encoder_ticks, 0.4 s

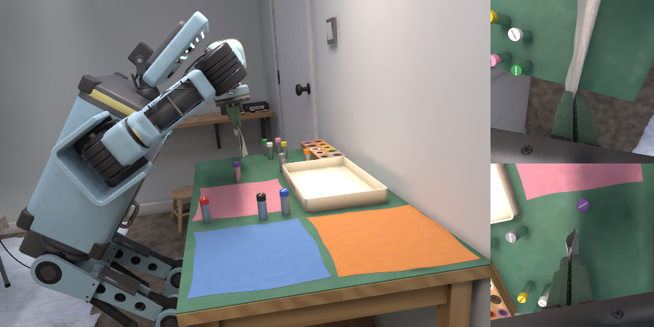R joints 155 4 -88 94 115 -91 0, 416 62 978, 8 0 -100, -100 -2 -9, 2. L joints 155 61 -87 123 -66 103 -24, 409 269 977, 8 0 -100, -100 -1 -8, 2. Torso joints 262. Base. Camera 359 -1109 1178, 6 96 -27, 99 -9 -11
3816,2095,1044,3122,3355,1010,2044,2,3814,2739,1053,3449,1297,3222,1776,2,262,0,0,2048

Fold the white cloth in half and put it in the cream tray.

3837,2089,1058,3080,3354,982,2018,2,3838,2717,1065,3405,1299,3245,1760,2,262,0,0,2048
